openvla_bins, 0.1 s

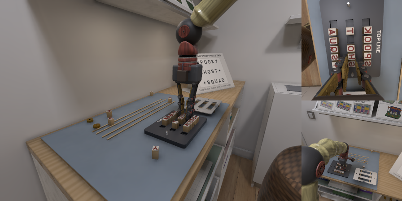R 132 47 531, 3 95 31, -80 -16 58, 18. Camera 261, -3 -95 -31

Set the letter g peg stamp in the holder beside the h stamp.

128 128 128 128 128 128 53
